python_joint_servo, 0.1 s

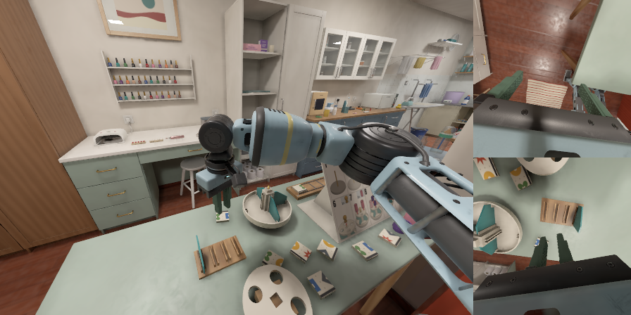R joints 134 28 -93 91 102 -94 40, 534 -122 167, 0 -1 -100, -40 92 -1, 20. L joints 134 91 -83 127 -78 106 -142, 344 428 169, 1 0 -100, 0 -100 0, 110. Torso joints 365. Base. Camera 214 -34 477, 83 -33 -44, -37 -93 0
right.servo_j([2.346, 0.484, -1.625, 1.592, 1.788, -1.638, 0.694])
right.gripper.move(0.020)
left.servo_j([2.333, 1.591, -1.450, 2.224, -1.360, 1.849, -2.481])
left.gripper.move(0.110)
torso.move(0.365)
base.move(0.000, 0.000, 0.000)

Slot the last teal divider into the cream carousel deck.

right.servo_j([2.344, 0.378, -1.637, 1.583, 1.799, -1.596, 1.032])
left.servo_j([2.331, 1.591, -1.452, 2.224, -1.361, 1.847, -2.480])
torso.move(0.366)
